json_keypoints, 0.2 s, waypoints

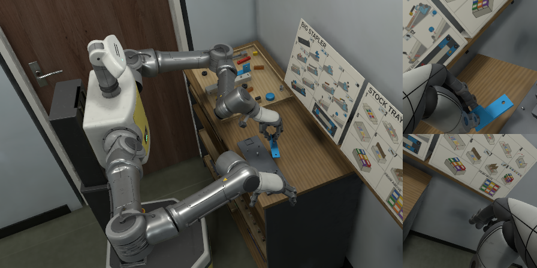R 532 -421 254, 0 0 -100, 100 -1 0, 104, tips 9 -10 133, 25 112 135, 7 113 135, -11 113 131. L 605 -59 135, 3 0 -100, -100 9 -3, 0, tips 17 -42 133, 26 -58 135, 7 -57 135, -11 -47 60. Base. Camera 392 -1213 1428, -3 69 -72, 99 -9 -13
{"right": {"points": [532.4, -420.9, 373.9, 470.4, -420.5, 254.0, 594.1, -421.4, 253.8], "thumb": [8.8, -10.0, 133.1], "index": [24.9, 112.3, 134.9], "middle": [6.5, 112.7, 135.3], "ring": [-11.4, 113.1, 131.3]}, "left": {"points": [602.3, -59.4, 255.3, 595.4, -58.0, 135.1, 615.4, -59.8, 135.6], "thumb": [17.2, -42.0, 133.4], "index": [25.6, -58.2, 135.1], "middle": [6.9, -57.3, 135.1], "ring": [-10.7, -47.0, 60.0]}, "base": [0.0, 0.0, 0.000]}

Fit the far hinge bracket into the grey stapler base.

{"right": {"points": [532.3, -420.9, 373.9, 470.4, -420.5, 253.9, 594.1, -421.3, 253.9]}, "left": {"points": [601.1, -111.9, 251.9, 594.9, -111.8, 131.7, 614.8, -110.1, 132.3], "thumb": [16.2, -61.1, 126.0], "index": [22.9, -47.3, 130.3], "middle": [5.9, -47.9, 130.1], "ring": [-10.7, -46.4, 60.4]}, "base": [-0.1, 0.1, 0.000]}
